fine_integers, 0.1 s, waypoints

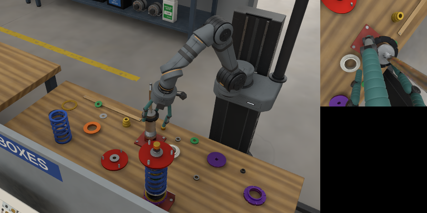R 479 -236 175, -4 -25 -97, -15 -95 26, 91. Base. Camera 1413 295 1159, -67 -36 -65, -49 87 2
47851,-23571,17524,28731,-2301,-297,9113,0,0,0

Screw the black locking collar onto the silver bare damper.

47799,-23539,15092,28725,-2289,-283,8900,-6,31,5
